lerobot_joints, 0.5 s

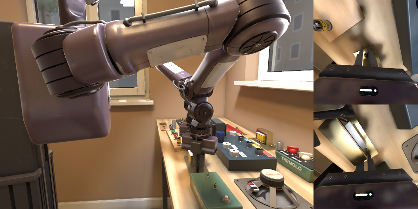R joints 105 23 -119 108 -64 6 131, 422 -79 22, 0 0 -100, 66 -75 0, 9. L joints 108 11 -125 95 -58 15 35, 469 37 23, 0 0 -100, 66 -75 0, 16. Torso joints 684. Base. Camera 120 -562 338, 30 94 -15, 95 -31 -2
{"right_j1.pos": 105.5, "right_j2.pos": 23.2, "right_j3.pos": -119.4, "right_j4.pos": 108.5, "right_j5.pos": -63.7, "right_j6.pos": 6.3, "right_j7.pos": 131.5, "right_grip.pos": 8, "left_j1.pos": 108.5, "left_j2.pos": 10.9, "left_j3.pos": -124.7, "left_j4.pos": 95.2, "left_j5.pos": -57.7, "left_j6.pos": 15.0, "left_j7.pos": 34.7, "left_grip.pos": 14, "t1.pos": 684.1, "forward.pos": 0.0, "left.pos": 0.0, "turn_left.pos": 0.0}

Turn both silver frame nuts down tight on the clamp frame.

{"right_j1.pos": 110.4, "right_j2.pos": 20.6, "right_j3.pos": -125.7, "right_j4.pos": 108.4, "right_j5.pos": -57.7, "right_j6.pos": 9.7, "right_j7.pos": 87.1, "right_grip.pos": 22, "left_j1.pos": 103.0, "left_j2.pos": 14.7, "left_j3.pos": -117.5, "left_j4.pos": 95.2, "left_j5.pos": -64.9, "left_j6.pos": 10.2, "left_j7.pos": 77.2, "left_grip.pos": 14, "t1.pos": 685.0, "forward.pos": 0.0, "left.pos": -0.1, "turn_left.pos": 0.0}
